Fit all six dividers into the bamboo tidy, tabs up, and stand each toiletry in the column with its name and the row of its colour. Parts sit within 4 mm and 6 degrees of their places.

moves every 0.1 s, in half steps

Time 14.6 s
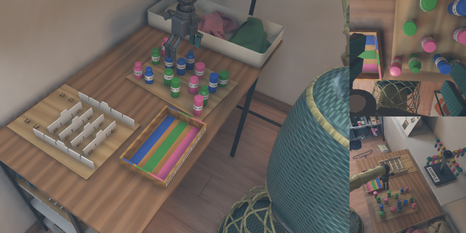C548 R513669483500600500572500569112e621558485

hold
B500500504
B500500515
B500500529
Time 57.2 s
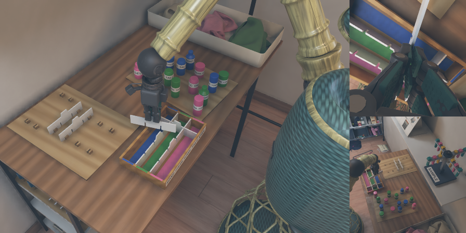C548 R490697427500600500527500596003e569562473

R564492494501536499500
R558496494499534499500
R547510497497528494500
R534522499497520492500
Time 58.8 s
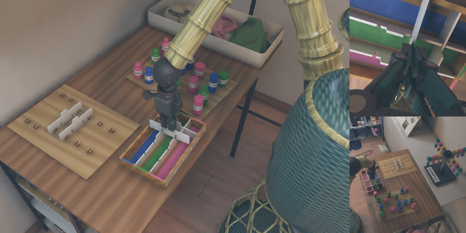C548 R502706426505600497551500586003e570559467

R503506500503500506500
R503508500503500506500e502494486
R501514499503500506500e495498482
R501522499503500506500e491500478
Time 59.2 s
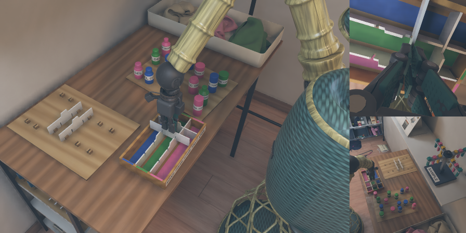C548 R503708426501600499551500586003e570558463

R501528499
R501532499
R500528500
R500518500
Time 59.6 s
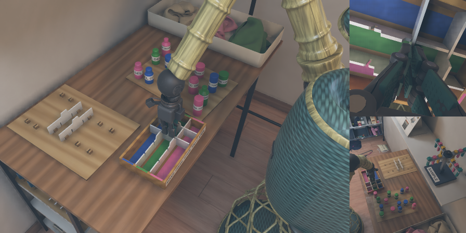C548 R503715426500600500550500586003e566560460

R501508499
hold
hold
R499504499500500500511
hold
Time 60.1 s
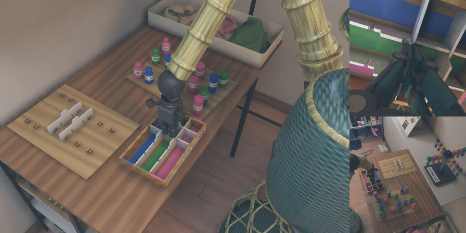C548 R503715425500600500550500586003e566560459

hold
hold
R503492500
R503480500
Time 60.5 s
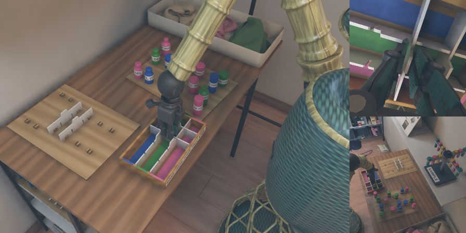C548 R503715425500600500550500586017e566560459

R493464502500496500500
R480450503500490500500
R462456505500482500529
R441478507500472500500e479524543
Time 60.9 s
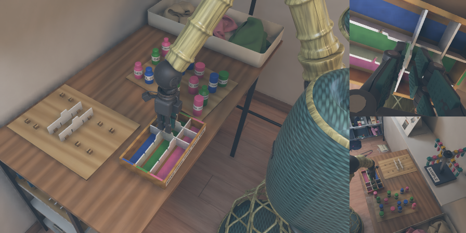C548 R499706426500600500544500590017e570559464

R428496509500464500500e457538545
R425504512500464500500e454542539
R427502510501464501500e454542537
R428500509501464501500e457542534
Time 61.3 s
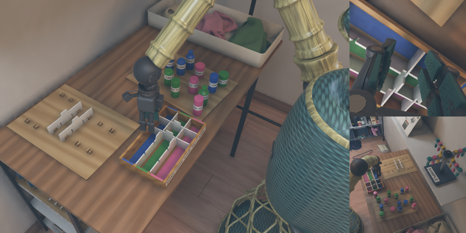C548 R483706429500600500518500598046e560568474

R427502510500464500500
R428502512500464500500
R428502512499464501500
R427500508500464503500
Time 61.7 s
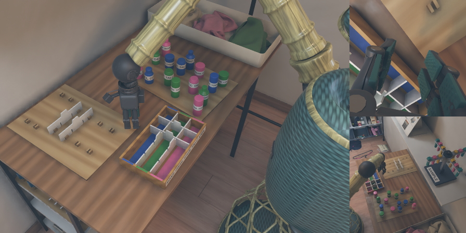C548 R467706431501600500491500600046e551578480

R427502508501464501500e460548519
R427502508500464500500
R428502512499464501500
R430500513500464503500
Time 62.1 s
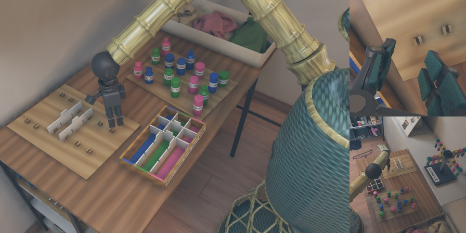C548 R451706434501600500464500593046e542589484

R430500510500464503500
R428502506500464500500
R427502508500464500500e460556501
R427502510500464503500e462554500
